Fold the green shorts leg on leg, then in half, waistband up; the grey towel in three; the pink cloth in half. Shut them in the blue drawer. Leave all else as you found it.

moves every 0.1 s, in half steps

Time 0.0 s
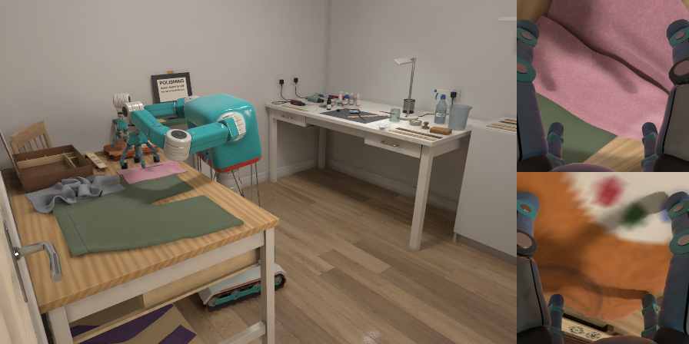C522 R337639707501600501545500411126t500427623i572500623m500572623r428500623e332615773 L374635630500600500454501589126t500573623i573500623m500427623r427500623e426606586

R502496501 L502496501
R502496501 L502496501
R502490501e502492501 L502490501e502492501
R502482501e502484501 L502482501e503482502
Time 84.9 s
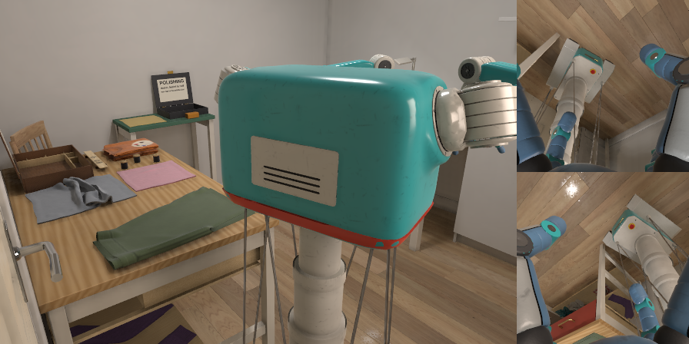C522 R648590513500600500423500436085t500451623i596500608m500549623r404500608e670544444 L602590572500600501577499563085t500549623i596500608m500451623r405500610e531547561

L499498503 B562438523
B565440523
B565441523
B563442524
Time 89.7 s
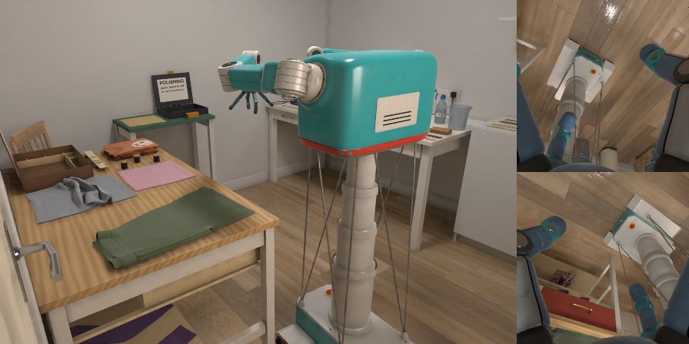C522 R559590694500600500536500407085t500451623i596500608m500549623r404500608e632544692 L488590669500600500465500594085t500549623i596500608m500451623r405500610e476547598

L501496498 B521551531
B518553526
R503496497 B516555519
B514556512
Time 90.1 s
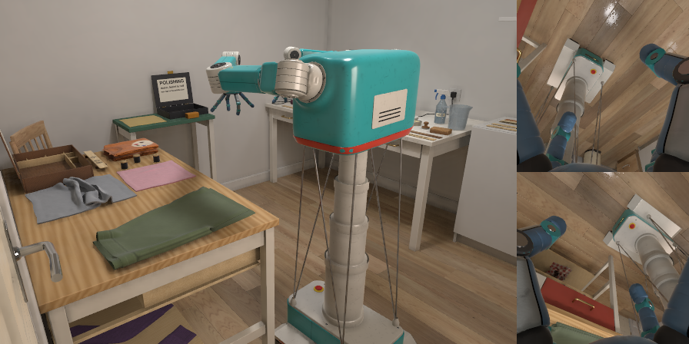C522 R536590698500600500549500413085t500451623i596500608m500549623r404500608e608544707 L469590664500600500452500588085t500549623i596500608m500451623r405500610e468547592

B511558506
B509559499
B508560492
L504496499 B507561485
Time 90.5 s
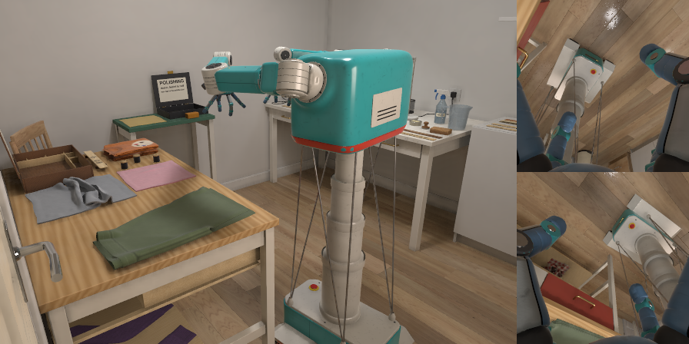C522 R528590698500600500554500416085t500451623i596500608m500549623r404500608e599544711 L463590660500600500447500585085t500549623i596500608m500451623r405500610e466547588

B509560487
B516560495
R496498498 B527560488
B538559481
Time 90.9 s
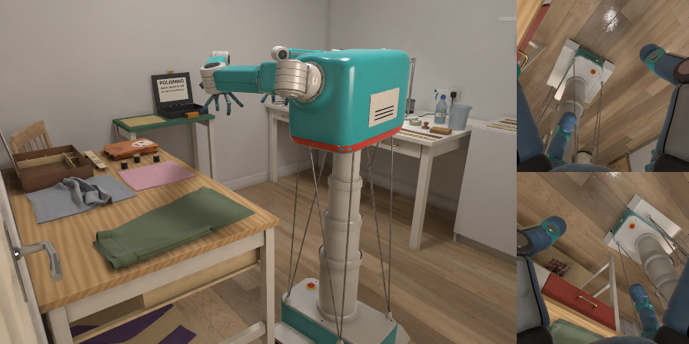C522 R523589700500600501555501416085t500451623i596500608m500549623r404500608e594544715 L459590662499600501446499584085t500549623i596500608m500451623r405500610e462547590

B547558479
B555557478
B563556477
L498498501 B568555477
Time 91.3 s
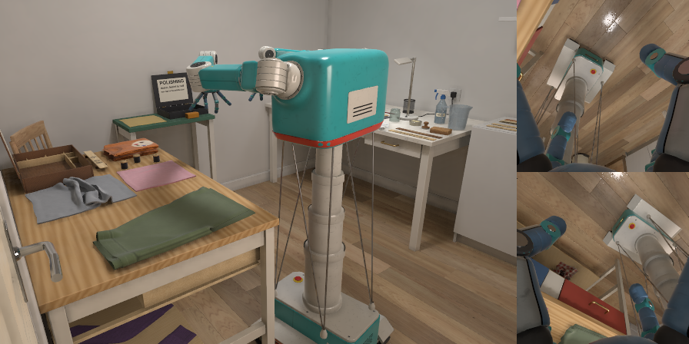C522 R508590715500600500555501416085t500451623i596500608m500549623r404500608e579544730 L444590676499600501446499584085t500549623i596500608m500451623r405500610e447547605

B572554477
B574553476
B573551476
R503496498 B571550476
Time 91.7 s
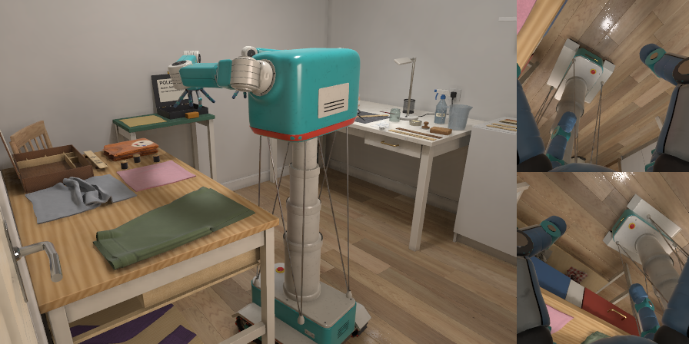C522 R489590733500600500555500416085t500451623i596500608m500549623r404500608e558544750 L425590694500600500446500584085t500549623i596500608m500451623r405500610e427547625

B568549476
B562548476
B555547475
B547547475
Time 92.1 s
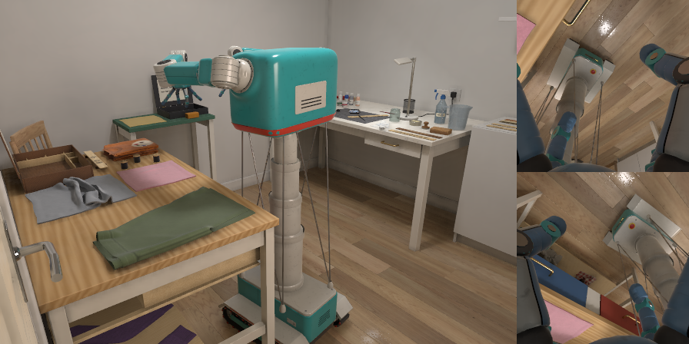C522 R470590752500600500555500416085t500451623i596500608m500549623r404500608e541544766 L405590714500600500446500584085t500549623i596500608m500451623r405500610e409547641

L505494496 B537546475
B526546475
hold
hold
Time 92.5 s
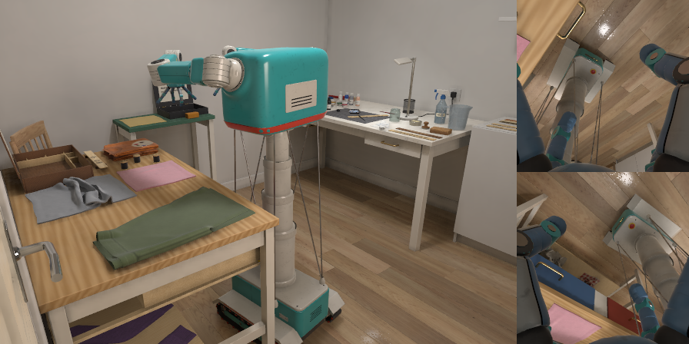C522 R465590759500600500553500415085t500451623i596500608m500549623r404500608e537544772 L400590722500600500447500585085t500549623i596500608m500451623r405500610e403547650

hold
hold
R493498498
hold
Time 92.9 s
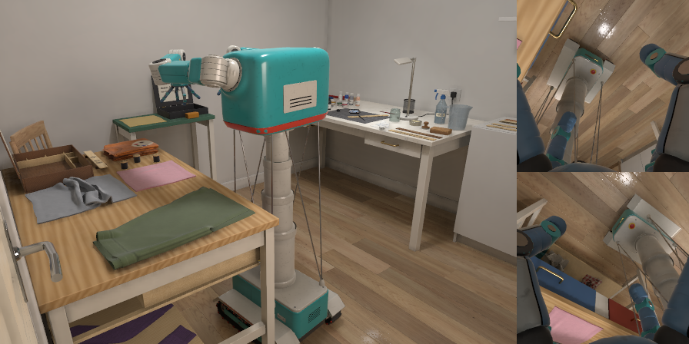C522 R468590760500600500551500414085t500451623i596500608m500549623r404500608e540544771 L402590724500600500449500586085t500549623i596500608m500451623r405500610e403547652

L506494498
hold
hold
hold
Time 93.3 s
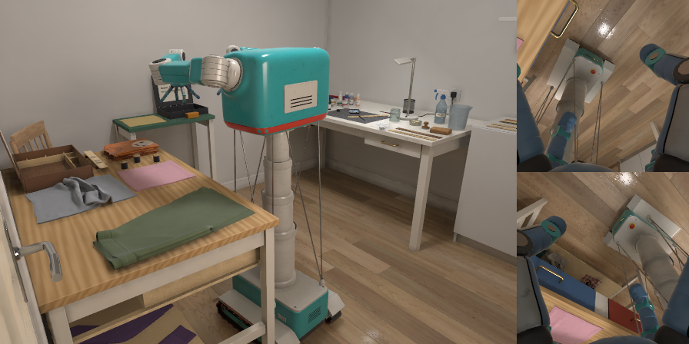C522 R468590760500600500551500414085t500451623i596500608m500549623r404500608e540544771 L402590724500600500449500586085t500549623i596500608m500451623r405500610e403547652

R495502494496504501500t500505500m500496500 L500496494t500495500m500505500 B500500500
R487506485491510502500t500512500m500488500 L500492487500498500500t500487500m500512500
R481508471487512503500t500512500m500488500 L493490477t500493500i499500501m500510500r499500499
R484512487487516503500t500512500m500488500 L504492492t500498500i499500500m500502500
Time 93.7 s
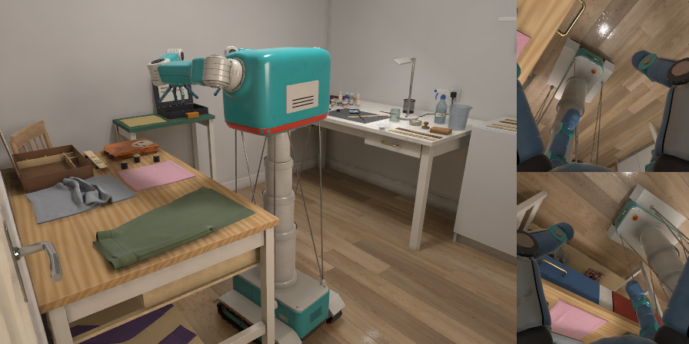C522 R465591755499600495547496412067t500460623i596500608m500541623r404500608e537546770 L402589719500600501447499585068t500540623i596500608m500459623r405500610e402547648

R485520492484516503500t500512500m500488500 L503494497t500498500m500502500
R481514477483516504500t500512500m500488500 L500488482500498500500t500488498i499500501m500516497r500500499
R471512467483516504500t500503499m500496499 L494486468500496500500t500497500i502500498m500503500r498500498
R467516471483516504500t500511496i497500503m500483494r501500502 L491490471500494500500t500493499i502500498m500510499r498500498
